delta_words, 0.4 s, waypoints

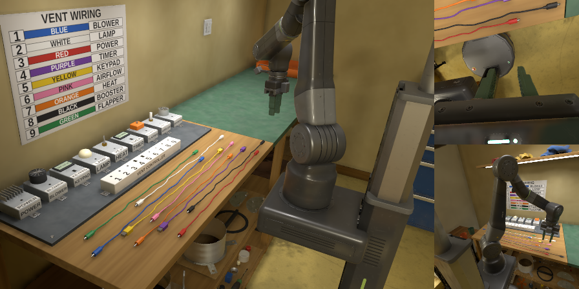R 252 485 1329, 3 99 -11, 56 7 83, 36. Base. Camera 695, 3 43 90, 100 -7 0

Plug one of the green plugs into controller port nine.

R left 110 down 20 near 102 tipnear 10 cw 14 tipright 4 close 12 B500500500
